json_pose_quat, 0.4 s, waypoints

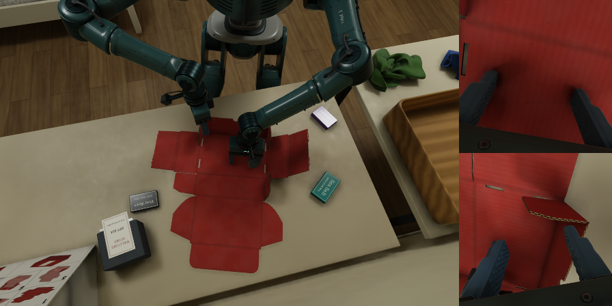R 422 -111 132, 11 8 -99, -90 -41 -13, 60. L 497 37 16, 16 0 -99, 0 -100 0, 80. Base. Camera 832 0 896, -38 -2 -92, -8 100 1
{"right": {"position": [0.422, -0.111, 0.132], "rotation": [0.063, -0.839, 0.540, -0.025], "gripper": 0.060}, "left": {"position": [0.497, 0.037, 0.016], "rotation": [0.000, 0.997, 0.002, 0.081], "gripper": 0.080}, "base": [0.000, 0.000, 0.000]}

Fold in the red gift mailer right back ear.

{"right": {"position": [0.496, -0.162, 0.127], "rotation": [0.033, -0.957, 0.286, -0.025]}, "left": {"position": [0.496, 0.038, 0.004], "rotation": [0.001, 0.997, 0.001, 0.078]}, "base": [0.000, 0.000, -0.001]}
